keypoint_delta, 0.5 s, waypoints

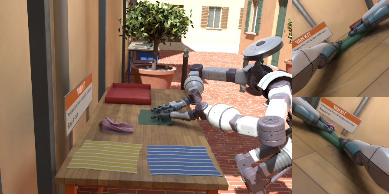R 181 657 1891, -38 92 -12, -89 -39 -22, 35, tips 72 128 91, 38 177 119, 6 189 126. L 176 656 1703, -38 92 12, 89 40 -24, 35, tips 73 -128 92, 37 -178 119, 6 -189 126. Base. Camera 1459, 1 26 97, 100 -4 0

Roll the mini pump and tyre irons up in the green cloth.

R478502500504501502496498500t500500500i500500501 L479501500497498500505503498t499500500i501503503m500500500 B500500500
